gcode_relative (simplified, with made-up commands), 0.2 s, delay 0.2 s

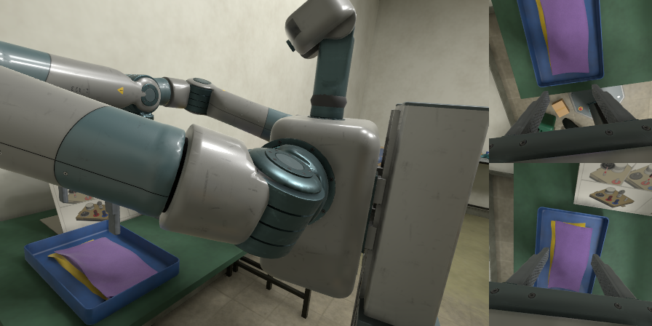R 610 101 182, 0 0 -100, -19 -98 0, 90. L 389 145 182, 0 0 -100, -19 -98 0, 90. Base. Camera -27 553 448, 39 -89 -23, -90 -42 8

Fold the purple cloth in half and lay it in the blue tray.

M2
